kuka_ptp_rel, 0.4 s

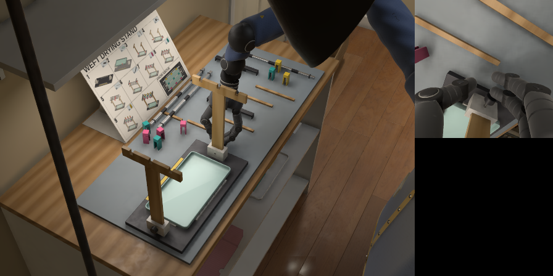R joints 110 52 -116 111 -62 15 -48, 726 -262 51, 3 27 -96, -95 -29 -11, 23, tips 0 -24 176, 15 22 178, -15 22 178. Torso joints 626. Base. Camera 248 908 1318, 29 -64 -71, -91 -41 0

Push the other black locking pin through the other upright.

PTP_REL {A1 -0.22, A2 -0.61, A3 0.35, A4 -0.06, A5 0.01, A6 0.08, A7 0.62}
GRIP(23.3)
